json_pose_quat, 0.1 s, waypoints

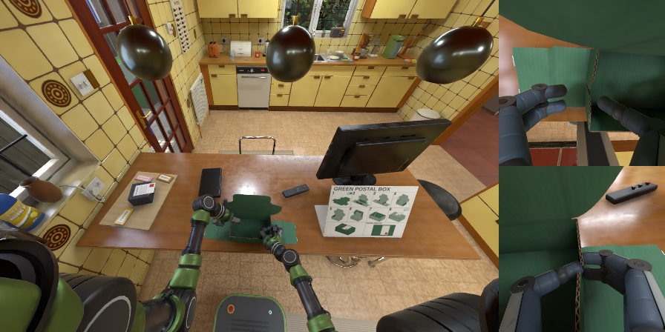R 488 -86 34, 86 1 -51, 1 -100 1, 0, tips 0 -6 128, 12 7 131, -12 8 129. L 473 143 72, 7 -4 -100, -3 -100 4, 39, tips 0 29 130, 12 -27 131, -12 -27 131. Base. Camera 111 5 927, 68 4 -74, 6 -100 0
{"right": {"position": [0.488, -0.086, 0.034], "rotation": [0.001, 0.870, 0.008, 0.493], "gripper": 0.000, "thumb": [0.000, -0.006, 0.128], "index": [0.012, 0.007, 0.131], "middle": [-0.012, 0.008, 0.129]}, "left": {"position": [0.473, 0.143, 0.072], "rotation": [0.022, 0.999, -0.012, 0.037], "gripper": 0.039, "thumb": [0.000, 0.029, 0.130], "index": [0.012, -0.027, 0.131], "middle": [-0.012, -0.027, 0.131]}, "base": [0.000, 0.000, 0.000]}

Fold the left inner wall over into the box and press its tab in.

{"right": {"position": [0.488, -0.087, 0.032], "rotation": [0.000, 0.869, 0.009, 0.496], "gripper": 0.001, "thumb": [0.000, 0.010, 0.115], "index": [0.012, -0.006, 0.121], "middle": [-0.012, -0.005, 0.122]}, "left": {"position": [0.475, 0.195, 0.076], "rotation": [0.029, 0.999, -0.012, 0.026], "gripper": 0.045, "thumb": [0.000, 0.031, 0.130], "index": [0.012, -0.031, 0.131], "middle": [-0.012, -0.031, 0.131]}, "base": [0.000, 0.001, 0.000]}
